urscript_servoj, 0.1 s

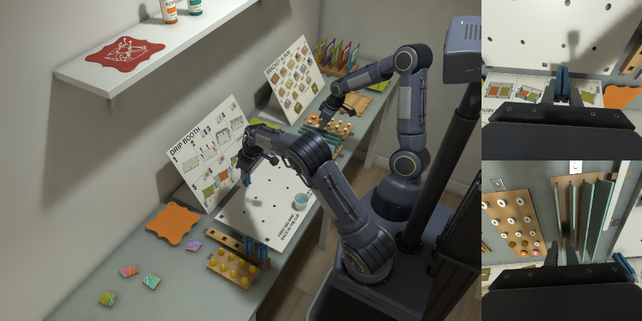R joints 7 17 -18 107 -11 35 -18, 451 -382 82, 26 0 -97, 0 100 0, 14. L joints -23 42 -4 83 -28 51 35, 568 64 116, 26 0 -97, 0 100 0, 23. Torso joints 470. Base. Camera 12 834 1097, 43 -58 -69, -83 -55 -6
servoj([0.1269, 0.3029, -0.3113, 1.8612, -0.1993, 0.6137, -0.3130]) # right
rq_move(223) # right
servoj([-0.4098, 0.7264, -0.0613, 1.4483, -0.4877, 0.8971, 0.6103]) # left
rq_move(201) # left
set_torso([0.470])
set_base([0.000, 0.000, 0.0000])

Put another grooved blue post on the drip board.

servoj([0.1276, 0.3025, -0.3107, 1.8612, -0.1982, 0.6141, -0.3143]) # right
servoj([-0.4583, 0.8292, -0.0544, 1.3120, -0.4774, 0.9460, 0.6427]) # left
rq_move(255) # left
set_base([0.000, 0.000, 0.0002])
